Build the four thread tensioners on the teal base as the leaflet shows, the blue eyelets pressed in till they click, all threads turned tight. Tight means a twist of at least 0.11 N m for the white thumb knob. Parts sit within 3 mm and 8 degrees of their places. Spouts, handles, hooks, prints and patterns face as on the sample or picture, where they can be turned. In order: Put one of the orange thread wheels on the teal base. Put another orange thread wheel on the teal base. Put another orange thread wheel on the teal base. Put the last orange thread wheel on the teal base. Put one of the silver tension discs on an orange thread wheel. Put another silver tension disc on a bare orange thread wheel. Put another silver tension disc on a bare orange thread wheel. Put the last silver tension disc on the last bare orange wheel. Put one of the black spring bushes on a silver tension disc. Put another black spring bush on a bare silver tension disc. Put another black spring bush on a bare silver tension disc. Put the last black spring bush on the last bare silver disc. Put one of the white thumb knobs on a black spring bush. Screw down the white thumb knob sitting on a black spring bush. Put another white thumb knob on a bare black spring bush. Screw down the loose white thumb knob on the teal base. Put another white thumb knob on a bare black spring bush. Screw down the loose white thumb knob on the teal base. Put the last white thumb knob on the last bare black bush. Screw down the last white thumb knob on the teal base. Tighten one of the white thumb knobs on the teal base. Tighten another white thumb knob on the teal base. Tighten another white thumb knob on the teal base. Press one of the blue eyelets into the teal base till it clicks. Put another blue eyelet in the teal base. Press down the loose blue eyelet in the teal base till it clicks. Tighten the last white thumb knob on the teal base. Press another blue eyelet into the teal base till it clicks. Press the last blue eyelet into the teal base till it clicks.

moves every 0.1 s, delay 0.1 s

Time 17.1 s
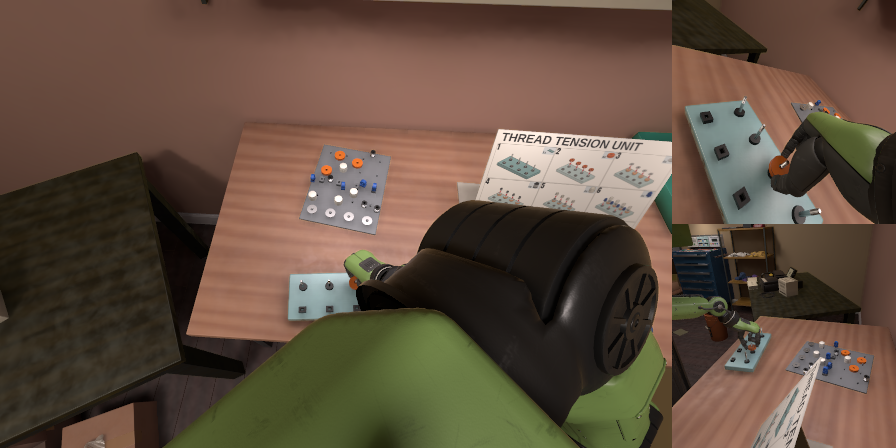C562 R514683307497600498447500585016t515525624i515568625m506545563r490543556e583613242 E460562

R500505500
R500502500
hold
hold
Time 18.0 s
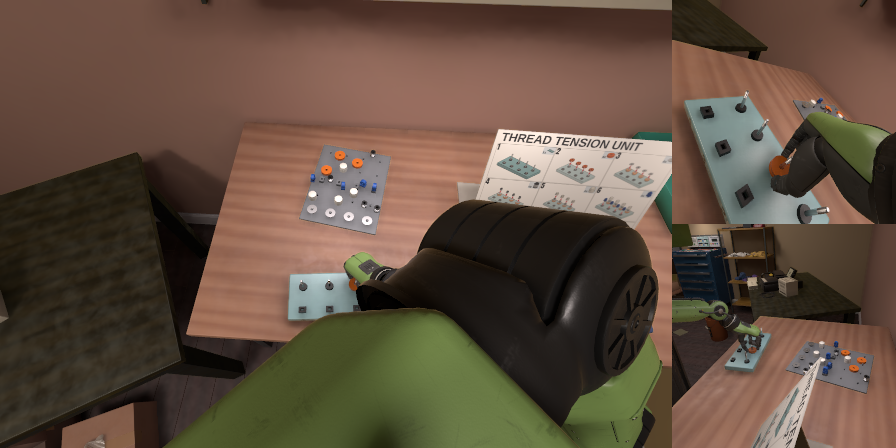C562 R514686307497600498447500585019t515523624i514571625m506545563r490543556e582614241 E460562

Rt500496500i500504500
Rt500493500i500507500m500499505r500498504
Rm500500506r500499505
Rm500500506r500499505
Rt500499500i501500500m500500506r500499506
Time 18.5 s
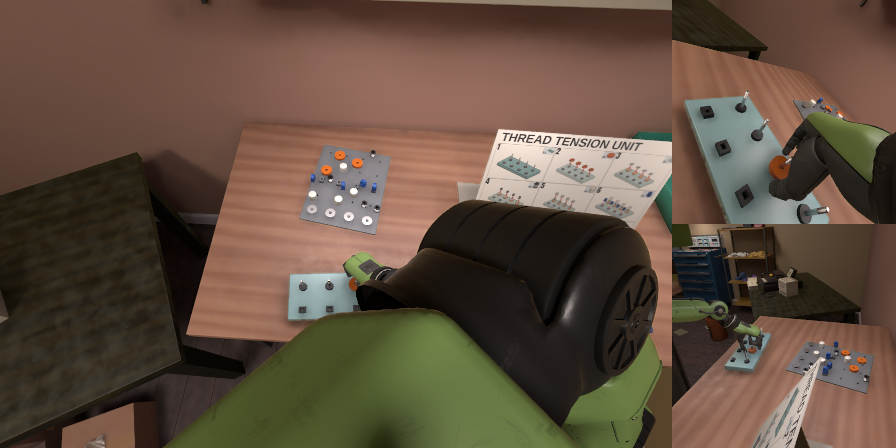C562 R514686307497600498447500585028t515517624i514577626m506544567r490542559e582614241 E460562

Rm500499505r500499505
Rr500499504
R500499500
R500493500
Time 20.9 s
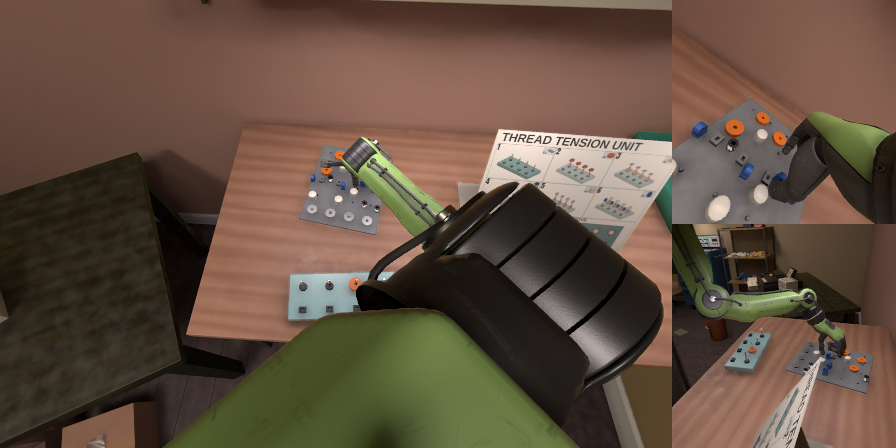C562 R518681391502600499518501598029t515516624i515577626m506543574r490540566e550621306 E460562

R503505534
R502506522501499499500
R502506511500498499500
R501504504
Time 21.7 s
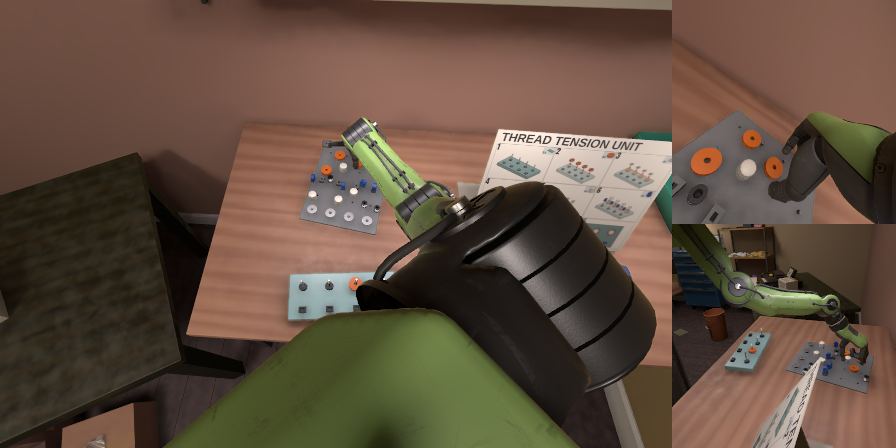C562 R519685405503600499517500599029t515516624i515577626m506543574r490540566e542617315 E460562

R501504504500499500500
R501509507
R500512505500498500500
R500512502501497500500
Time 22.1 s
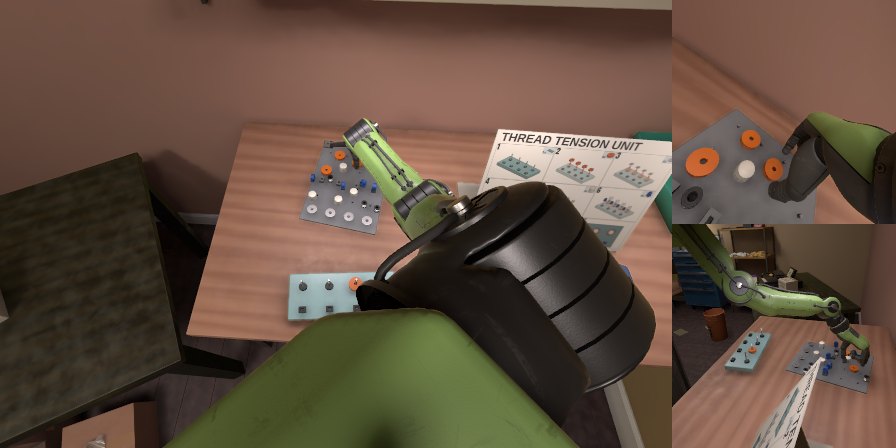C562 R520687406503600499516500599029t515516624i515577626m506543574r490540566e540616316 E460562

R501510500
R501507500500499500500
R500504500500499500500
R500503500
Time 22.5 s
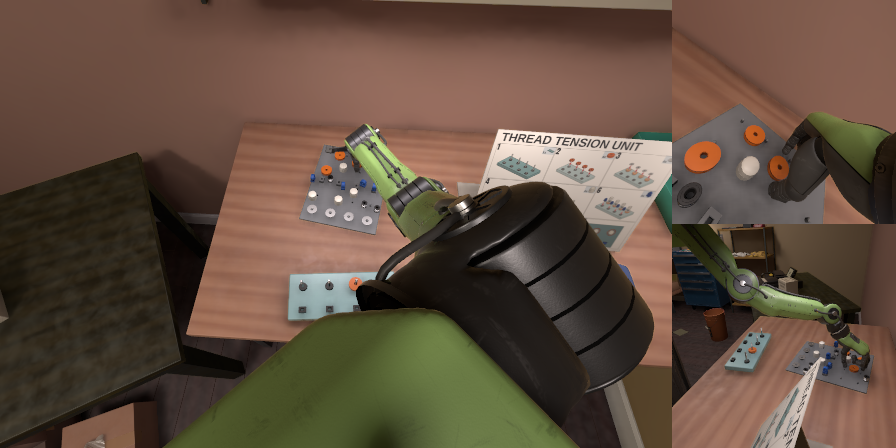C562 R520691407503600499513500599029t515516624i515577626m506543574r490540566e537615318 E460562

hold
hold
Rt500504500i499496500
Rt500505500i499495500
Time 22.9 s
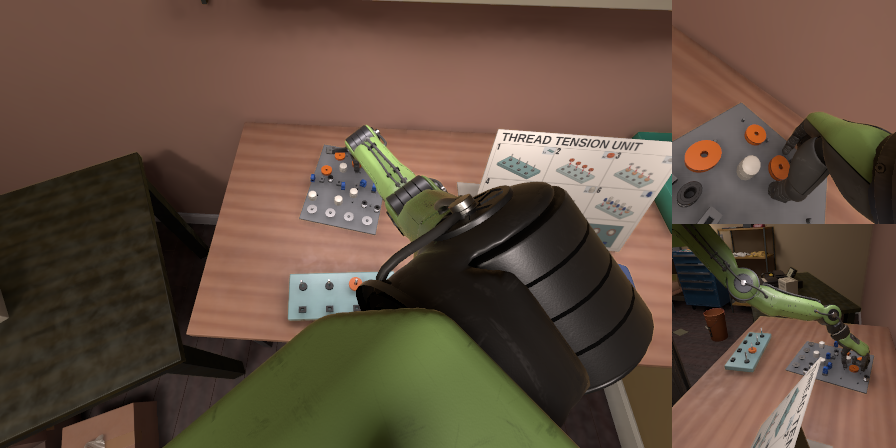C562 R520692407503600500513500599029t515516624i515577625m506543574r490540566e537615318 E460562

Ri500495500
Rt500505500i500494500
Rt500505500i500494500
Rt500505500i500494500
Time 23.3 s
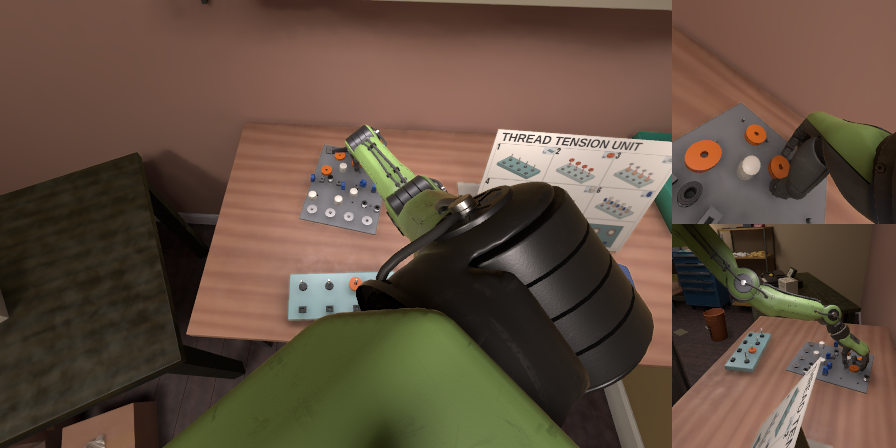C562 R520692407503600500513500599021t515521625i515572626m506543574r490540566e537615318 E460562

Rt500505500i500493500
Rt500501499i500497499
Rt501506499i502492498r500500499
Rt501512497i502487496m500500497r500500497
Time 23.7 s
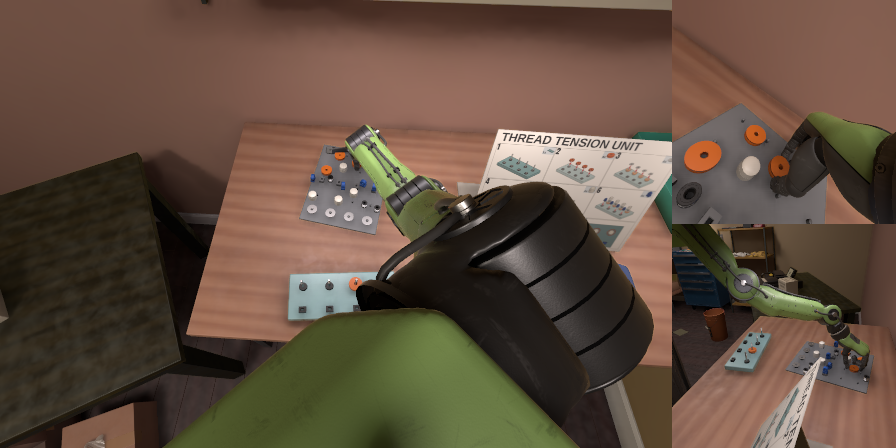C562 R520692407503600500513500599018t515523624i515569625m506543574r490540566e537615318 E460562

Rt501516496i502485496
Rm500500497r500500497
Rt501514497m500500497r500500497
Rm500500497
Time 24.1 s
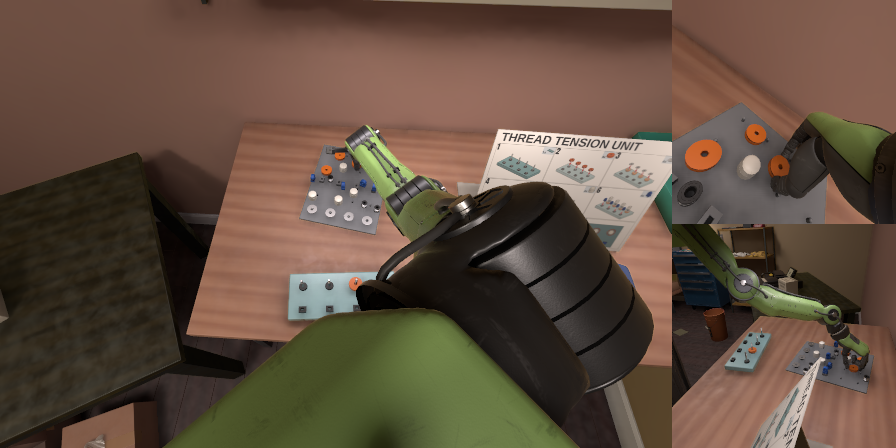C562 R520692407503600500513500599016t515524624i515567625m507543570r490540562e537615318 E460562

Rm500500497r500500497
hold
R500500500m500500497r500501497
R500494499500501500500
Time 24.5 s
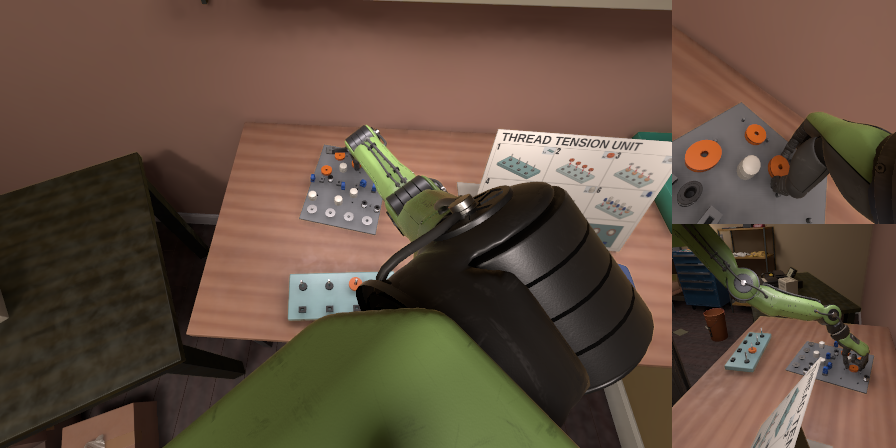C562 R520692407503600500513500599016t515524624i515567625m507543567r490541558e537615318 E460562

R501487498500503500500t501512497i502488497m500500497r500501498
R502477489500505500500t501508499i501493499m500501498r500501499
R503472477500506500500t501506499i501494499r500501499
R504478463500505500500t500507499i501493499m500501500r500501500
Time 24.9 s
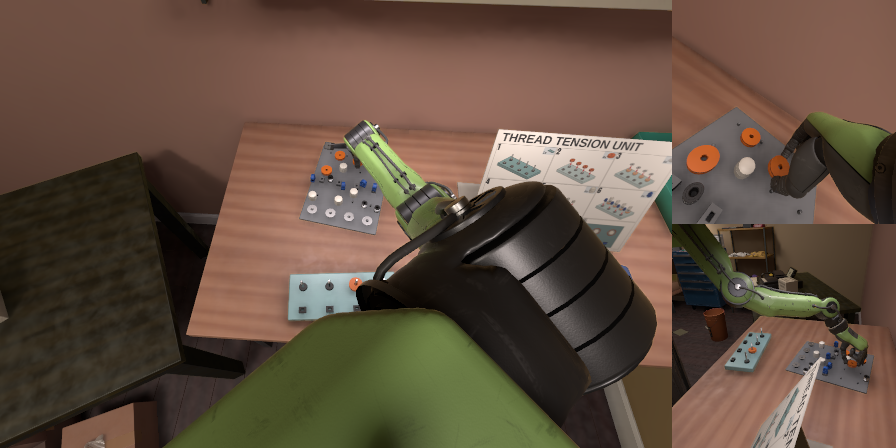C562 R521683401503600500519500598017t515524624i515568625m507544563r490542556e546618312 E460562

R505487453t500509498i501491498
R505492448500500500500t501510498i502489498
R505494448500498500500t501512497i502488497m500500499
R505495448500495500500t501513497i502487497r500501499
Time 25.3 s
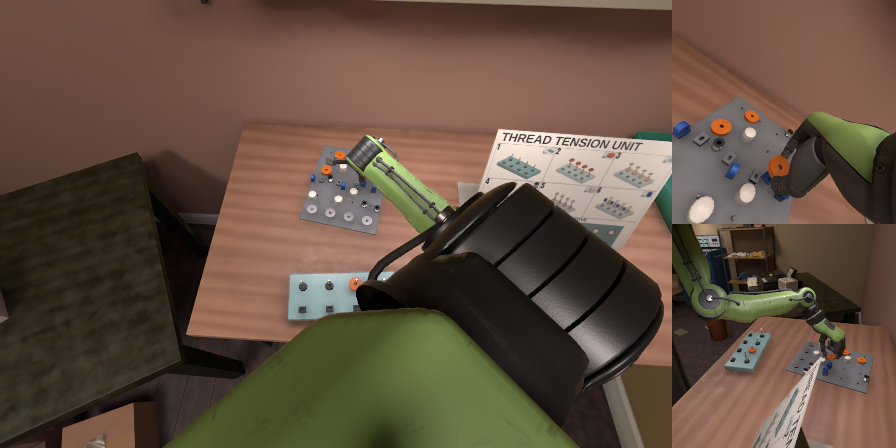C562 R523678380503600500520499598017t515524624i515568626m507545564r490543557e562621297 E460562

R504495447499493500500t501515496i502486496
R504495447499490500500
R505495448500487500500t501514497m500501500
R504495449500485500500
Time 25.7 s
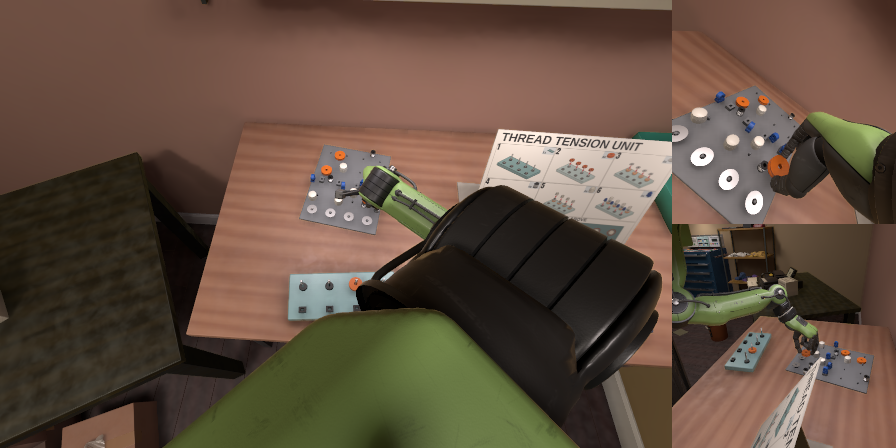C562 R526675358503600500505499600017t515524624i515568625m507545563r490544556e578617284 E460562

R504495452499483500500
R503496457499482500500
R503497462500481500500
R503498466500482500500t501512497i501488497
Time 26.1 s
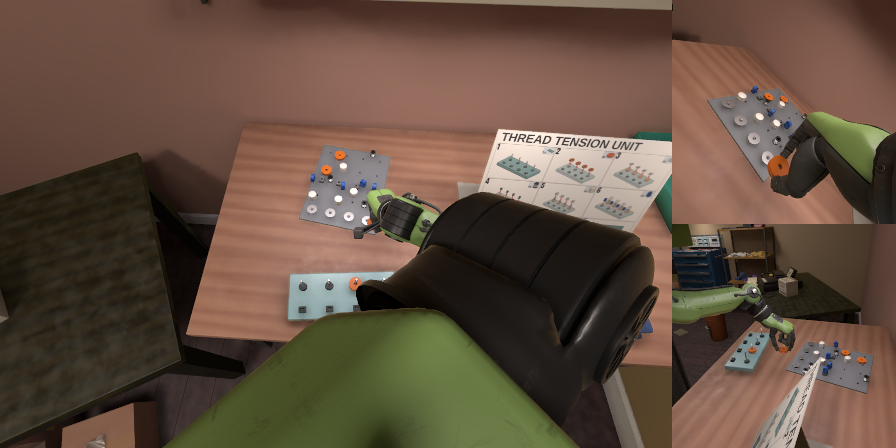C562 R527673342503600501483500598017t515524624i515567625m507545563r490544556e589610277 E460562

R503498469500482500500t502514497i502487497
R503497471500482500500t501509498i501491498
R503497473500482500500t501506499i501494499
R503497475500482500500m500499501r500499501
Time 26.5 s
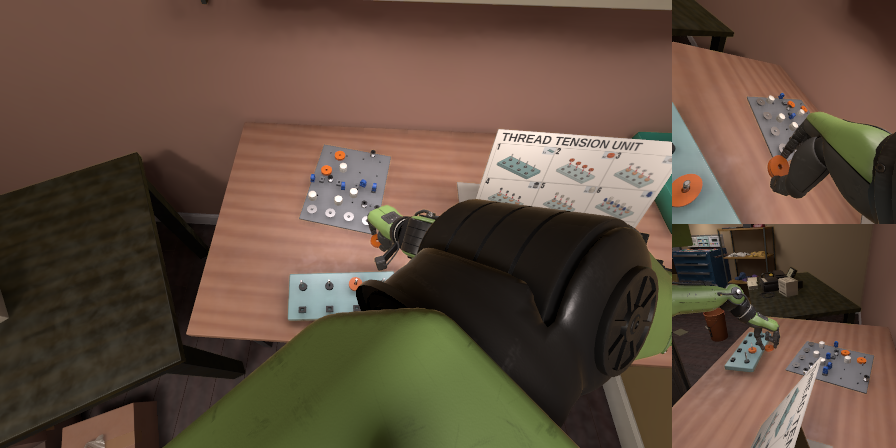C562 R528672329503600502456500590018t515524624i515568625m507545563r490544556e599600274 E460562

R503497477500482500500m500499502r500499502
R503497478500482500500t500507499
R503497479499482500500
R503497479499482500500
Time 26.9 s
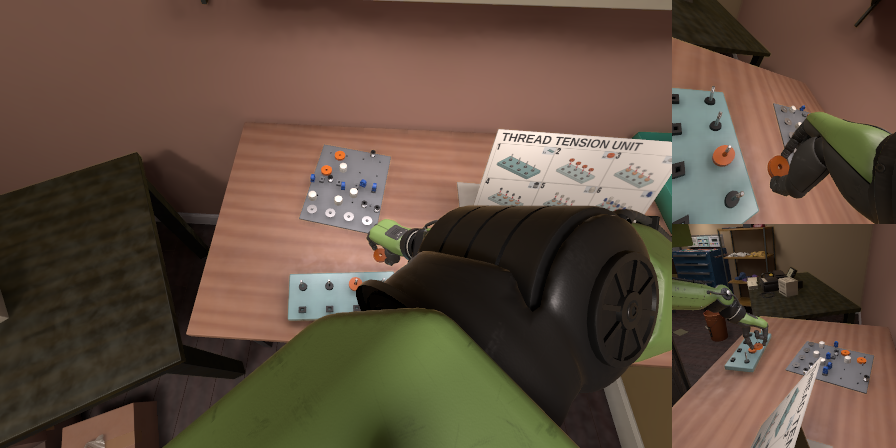C562 R529670318503600503431500572018t515523624i515568626m507544565r490543558e606587276 E460562

R503498479500482500500
R503500478500487500500
R503502479499492500500
R502503485500498500500
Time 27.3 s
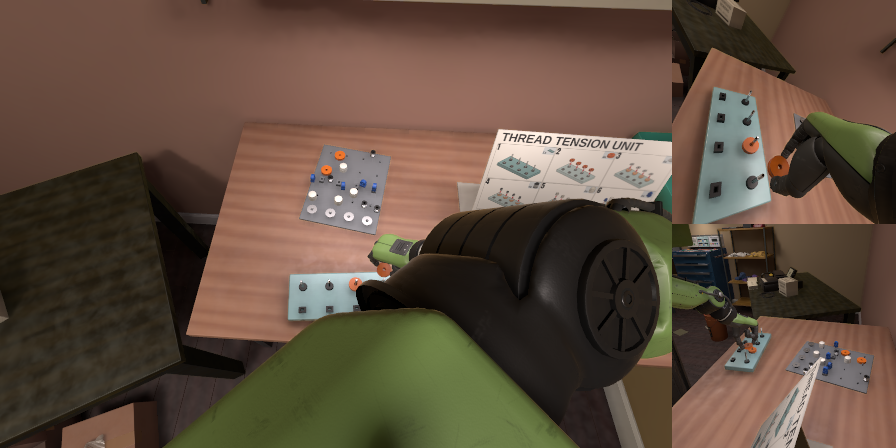C562 R530670309502600503418500558018t515523624i515568626m507544565r490543558e608582277 E460562

R501504492500502500500
hold
hold
hold
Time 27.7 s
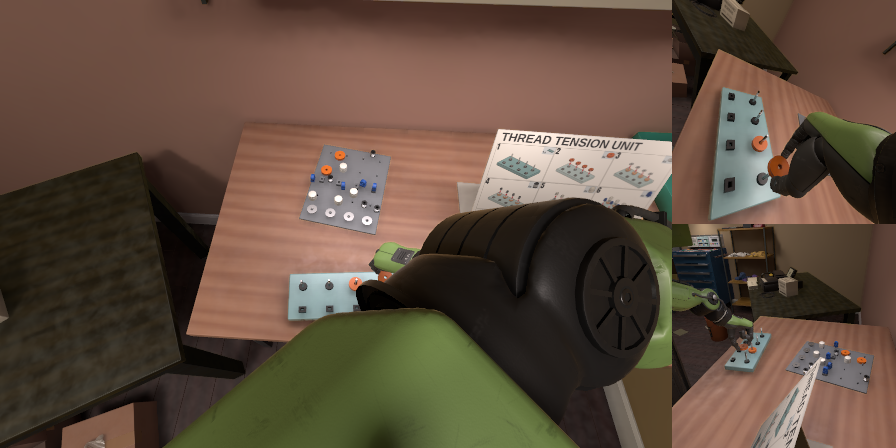C562 R531671307502600503419500558018t515523624i515568626m507544565r490543558e609583271 E460562

hold
R500503501500504500500
R500507502500507500500
R499508501500507500500
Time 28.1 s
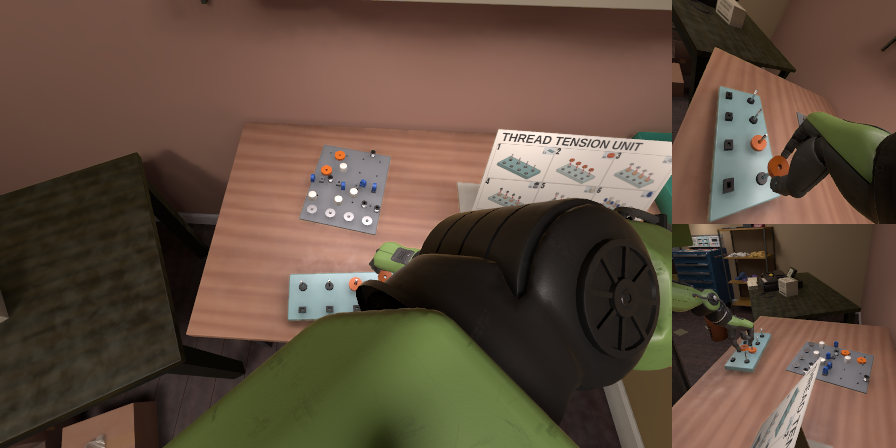C562 R531673307502600503422500562018t515523624i515568626m507544565r490543558e608586268 E460562

R499507500500506500500
R500506500500504500500
R500505501500503500500
R500504501500502500500
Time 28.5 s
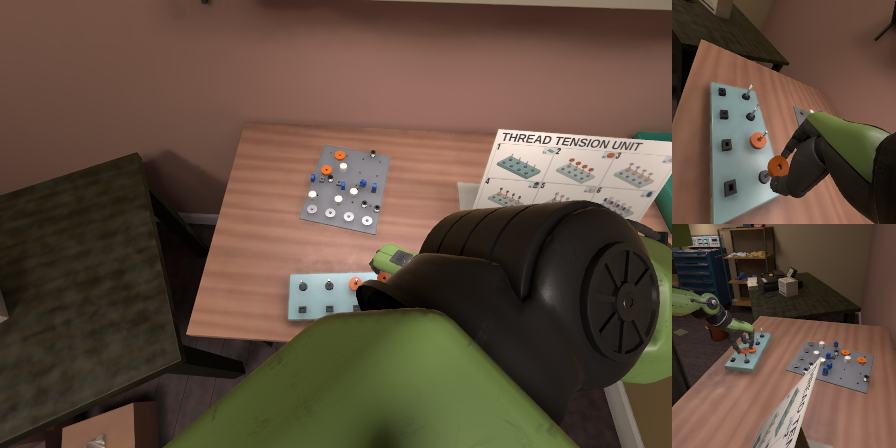C562 R531676307502600503426500568018t515523624i515568626m507544565r490543558e605590263 E460562

R500503500500502500500
hold
hold
hold
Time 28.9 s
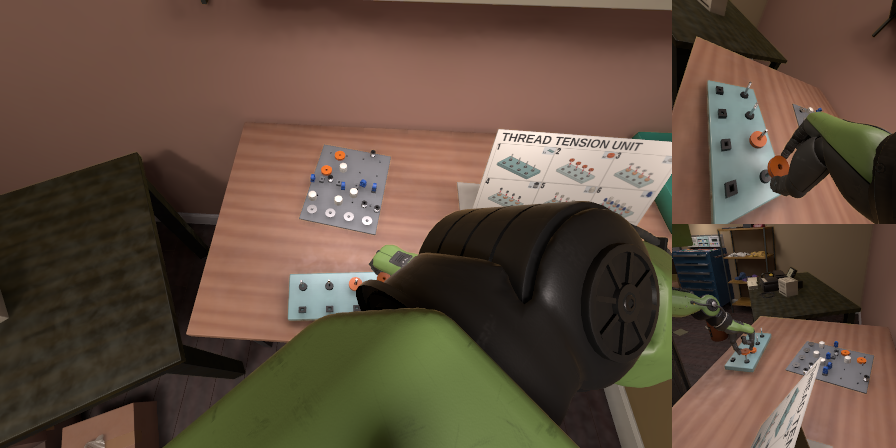C562 R531676307502600503427500569018t515523624i515568626m507544565r490543558e605591262 E460562

R500506500500502500500
R500511500500505500500
R499513500500505500500
R499512500500504500500
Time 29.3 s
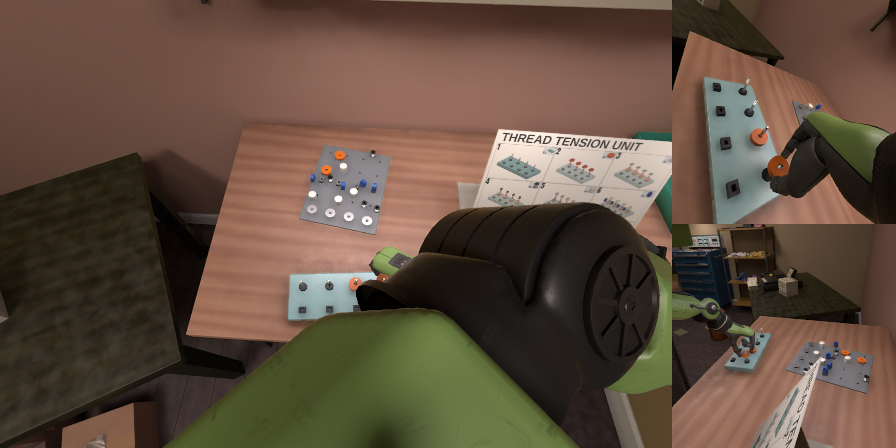C562 R531680307502600502431500573018t515523624i515568626m507544565r490543558e602595257 E460562

R500513500500504500500
R500513500500503500500
R499509500500502500500
R500505500
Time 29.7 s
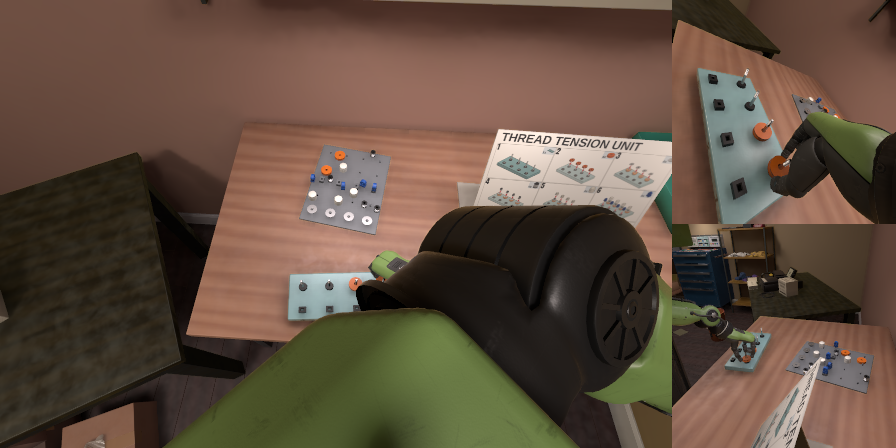C562 R531685307502600502434500575018t515523624i515568626m507544565r490543558e599599253 E460562

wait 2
Rt501505499i501495499
Rt500502500i500498500
Rt500499500i500501500
Rt500498500i500502500
Rt500497500i500503500
Rt500496500i500504500
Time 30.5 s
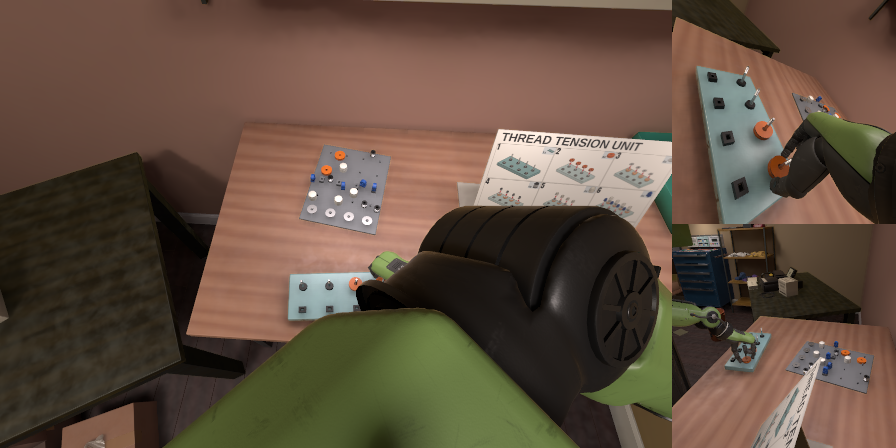C562 R531686307503600502435500576021t515521625i515570626m507544565r490543558e598600252 E460562

Rt500495500i500507500m500499504r500499504
Rm500500506r500498506
Rm500499507r500498506
Rm500500505r500499504
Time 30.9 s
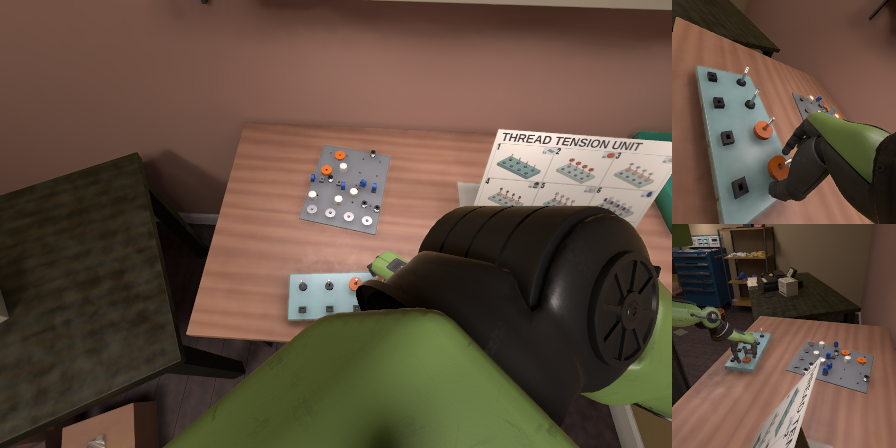C562 R531686307503600502435500576029t515517625i515577626m507544571r490541563e598600252 E460562

hold
Rm500500502r500500502
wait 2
R500497500500499500500
R500481500500494500500
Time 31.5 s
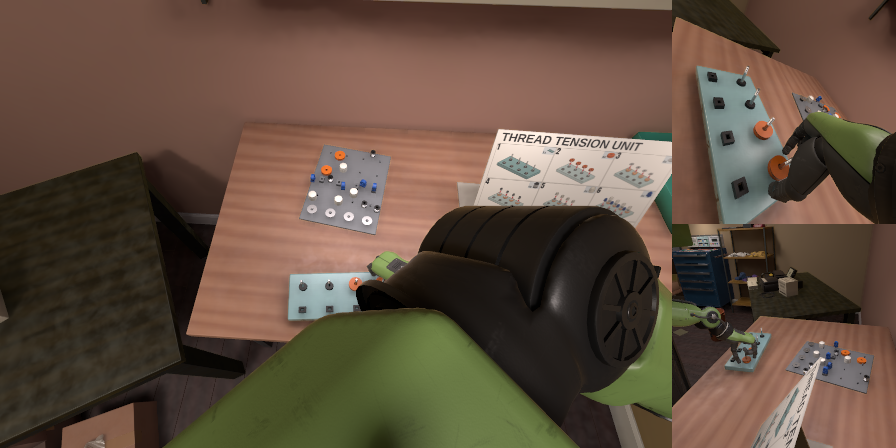C562 R531686307502600502435500576029t515516625i515577626m507543574r490540566e598600253 E460562

R500465500500489500500
R500467500500487500500
R500479500500487500500
R499489500500492500500
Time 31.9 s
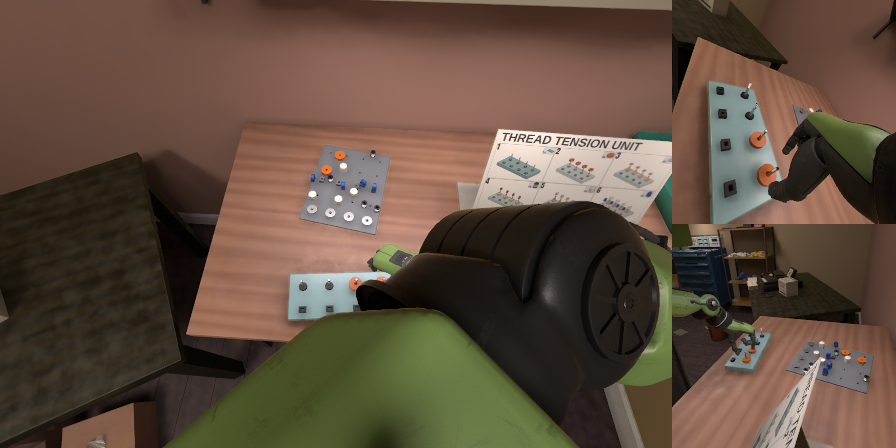C562 R531674307502600503423500564029t515516625i515577626m507543574r490540566e607586268 E460562

hold
hold
hold
B500500501
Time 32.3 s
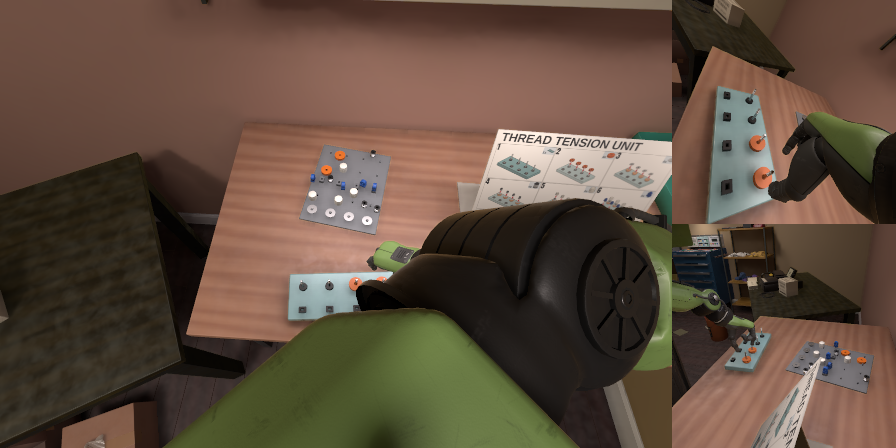C562 R531672307502600503421500561029t515516625i515577626m507543574r490540566e608585270 E460562

B500500511
R500500500 B500500528
B500500546
B500500555
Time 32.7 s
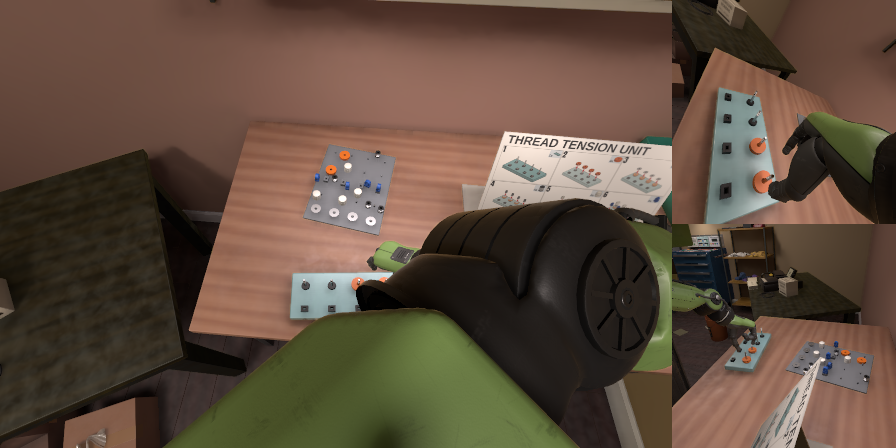C562 R531672307502600503421500561029t515516625i515577626m507543574r490540566e608585270 E460562

B500500555
B500500545
B500500527
hold
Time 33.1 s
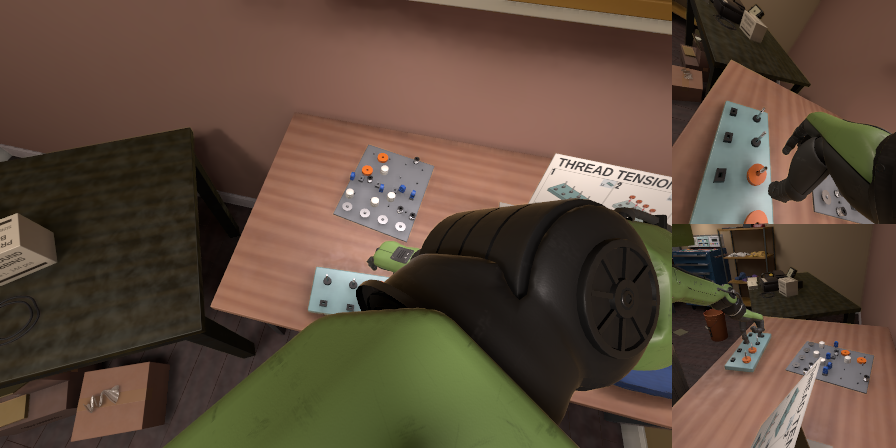C562 R531672307502600503421500561029t515516625i515577626m507543574r490540566e608585270 E460562

hold
hold
hold
hold
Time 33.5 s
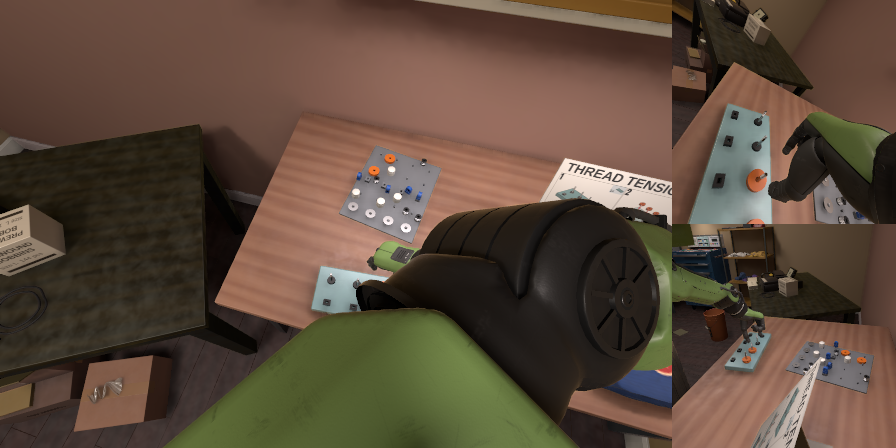C562 R531672307502600503421500561029t515516625i515577626m507543574r490540566e608585270 E460562

hold
R501501507500502500500
R502502516500504500500
R503503528499509500500
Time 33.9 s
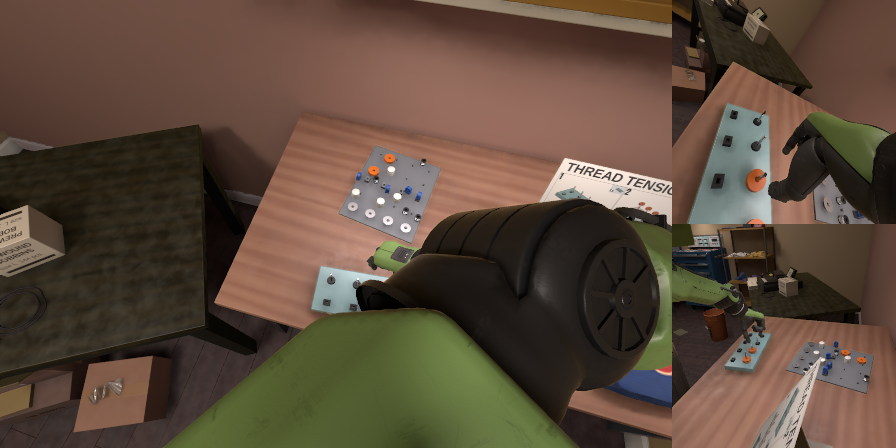C562 R531672310502600503422500562029t515516625i515577626m507543574r490540566e608585273 E460562

R504503537499514500500
R504503537500517501500
R503503531500518501500
R503503526500519500500
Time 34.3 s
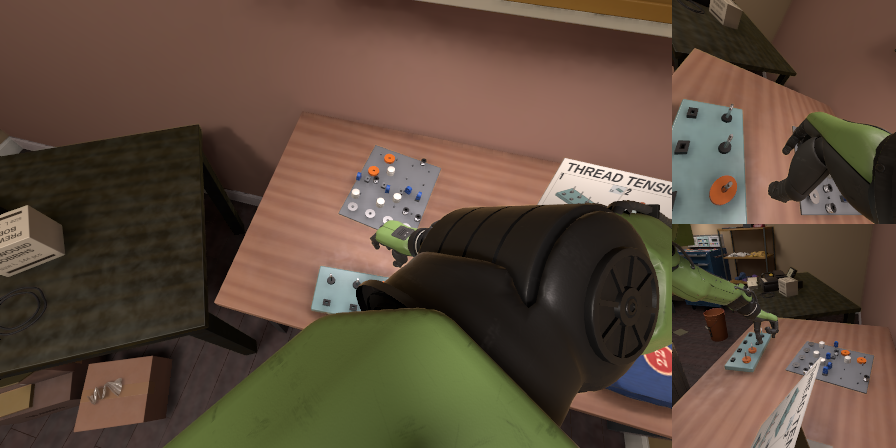C562 R533674324502600501437500578029t515516625i515577626m507543574r490540566e606587280 E460562

R503502523500519500500
R502502522500519500500
R501502521500518500500
R501502520500518500500
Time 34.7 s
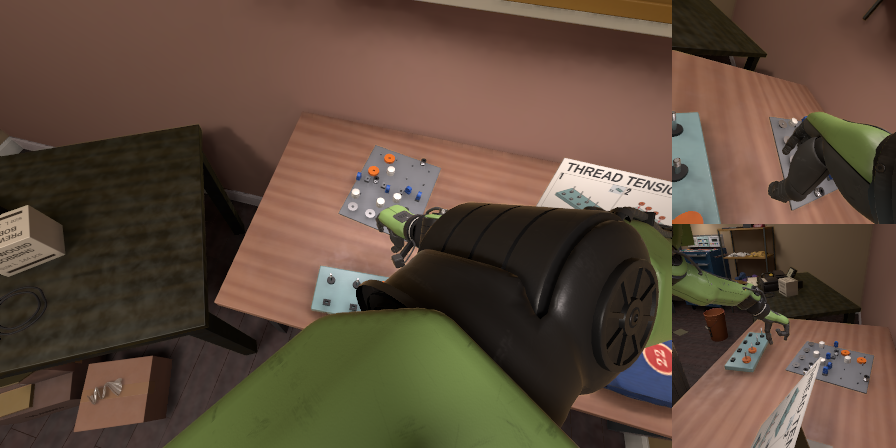C562 R535675334501600500462500592029t515516625i515577626m507543574r490540566e602594279 E460562

R502502520500518500500
R502502520500519500500
R502502521500518500500
R502502521500518500500
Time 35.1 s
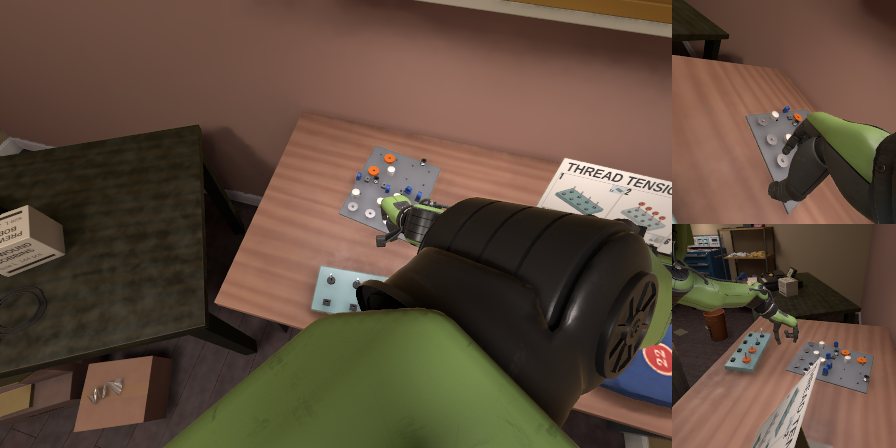C562 R536676341501600500485500599029t515516625i515577626m507543574r490540566e597600279 E460562

R502501522500518501500
R503501523500518501500
R504501524500518500500
R504501526500519500500
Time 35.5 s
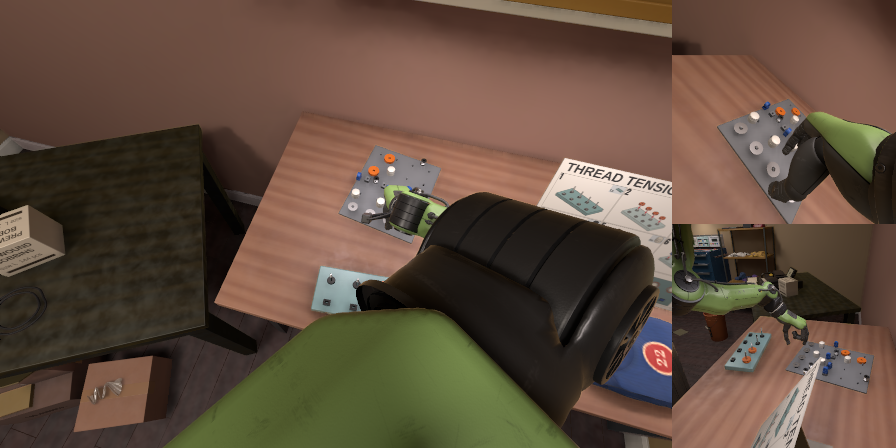C562 R537677352500600500516500599029t515516625i515577626m507543574r490540566e588610282 E460562

R503501527500519500500
R504502530500518500500
R505502533501518500500
R506503540501518501500
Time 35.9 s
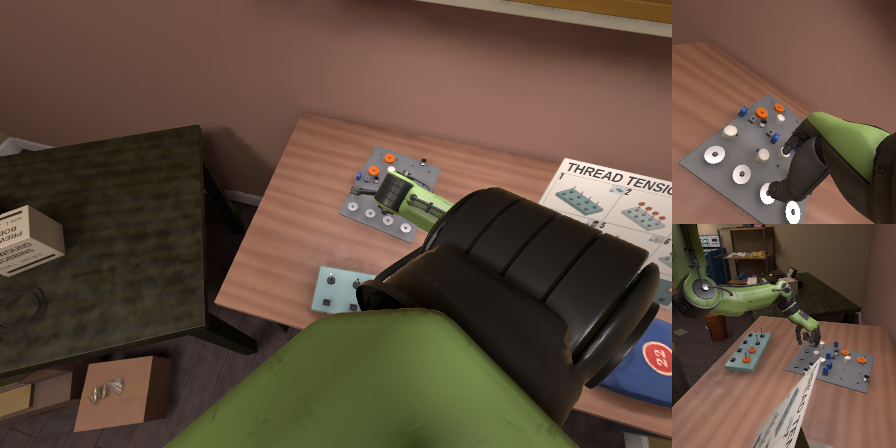C562 R538678364500600500543500590029t515516625i515577626m507543574r490540566e578616290 E460562

R507503546501517501500
R507503550501513500500
R508503552501508500500
R508504552
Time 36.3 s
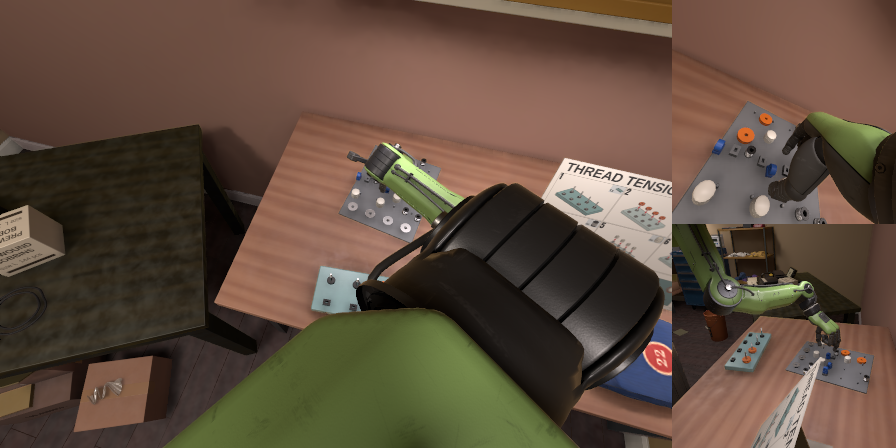C562 R541680381499600501561500579029t515516625i515577626m507543574r490540566e567618300 E460562

R509504551501500501500
R508504545502497501500
R507504536502494500500
R505505522501494500500
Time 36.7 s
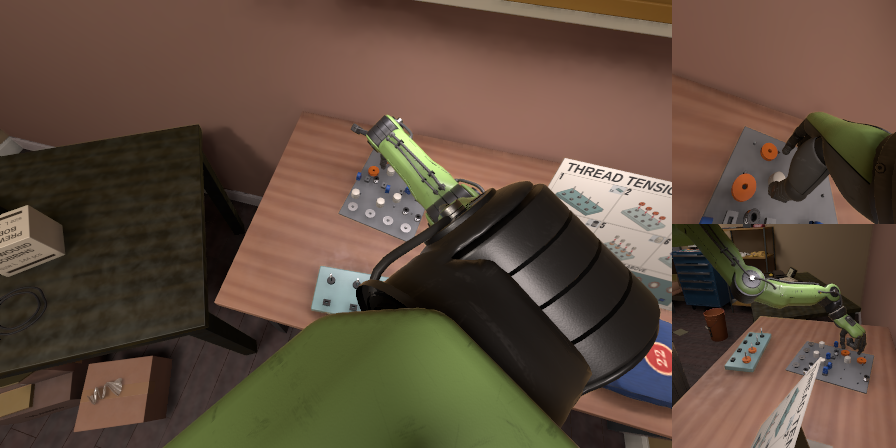C562 R543682403497600501562501578029t515516625i515577626m507543574r490540566e553614314 E460562

R503506510501495500500
hold
hold
hold
